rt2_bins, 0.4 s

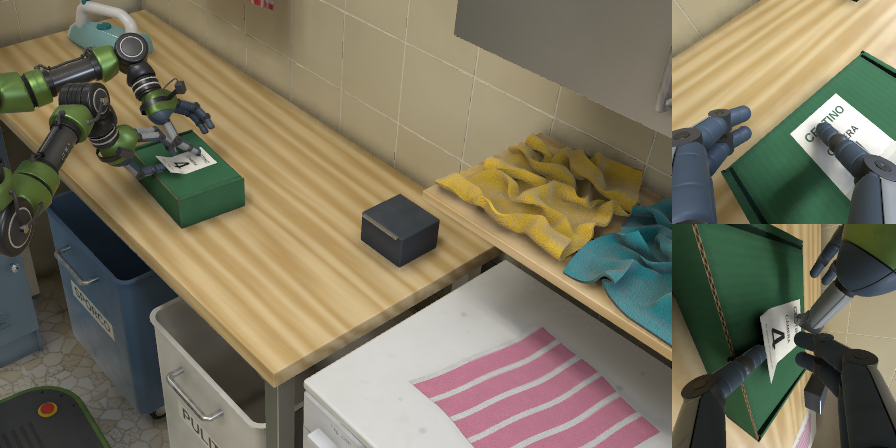R 489 3 107, 85 -1 -53, 53 0 85, 27, tips 0 -26 146, 12 19 146, -12 18 147. L 596 44 97, 58 -43 -69, -70 -70 -15, 65, tips 0 42 146, 12 -41 146, -12 -41 146. Base. Camera -131 -1442 1102, 48 64 -60, 81 -58 3

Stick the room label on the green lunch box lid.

0 127 128 128 128 128 128 211 128 130 128 128 128 128 128 128 128 128 128 128 128 128 128 109 128 128 128 128 128 128 128 128 128 128 128 128
